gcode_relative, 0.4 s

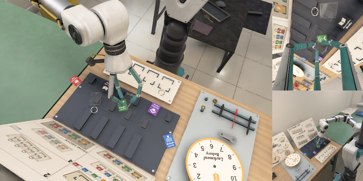R 490 1 57, 18 25 -95, -98 3 -18, 32, tips 0 -20 197, 22 9 199, -22 9 199. Camera 739 167 644, -45 -23 -87, -51 86 4

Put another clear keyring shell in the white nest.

G91 G1 X0.4 Y-0.4 Z1.3 A0.0 B0.0 C0.0 S17.5
